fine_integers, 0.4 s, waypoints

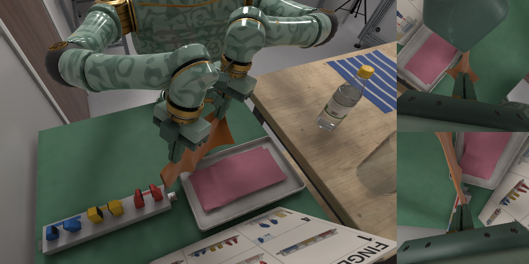R 603 -187 159, 14 -22 -97, 85 53 0, 2. L 514 -41 160, 14 -22 -96, -85 -52 -1, 2. Base. Camera 863 -237 595, -56 23 -80, 33 94 4
60349,-18674,15911,14153,25380,-1840,236,51370,-4069,15984,26159,-14632,3540,204,0,0,0

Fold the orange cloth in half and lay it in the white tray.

59833,-18064,15835,14358,25200,-1812,560,51356,-3368,15914,26029,-14874,3630,220,1,-8,7
